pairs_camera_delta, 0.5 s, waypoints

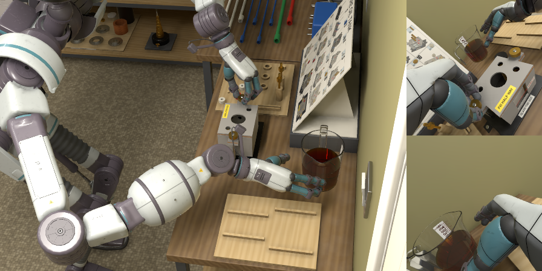R 275 100 1731, 73 -5 68, 60 52 -61, 116, tips 22 -11 153, 30 126 155, 6 126 154. L 119 -125 1922, 7 70 71, -79 -39 47, 14, tips 23 -41 153, 34 -76 154, 7 -74 153. Base. Camera 2238, -7 -71 -70

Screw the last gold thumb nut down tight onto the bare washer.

R: position x=+1 y=+1 z=+0 grip=+1 thumb thumb_x=+0 thumb_y=+0 thumb_z=+0 index index_x=+0 index_y=+1 index_z=+0 middle middle_x=+0 middle_y=+0 middle_z=+0 | L: position x=+3 y=+0 z=-1 rotation rx=+1.6 ry=+24.6 rz=+25.2 grip=-14 thumb thumb_x=+0 thumb_y=-36 thumb_z=-16 index index_x=-3 index_y=+20 index_z=-7 middle middle_x=+0 middle_y=+13 middle_z=-6 | base forward=+0 left=+0 turn_left=+0.0
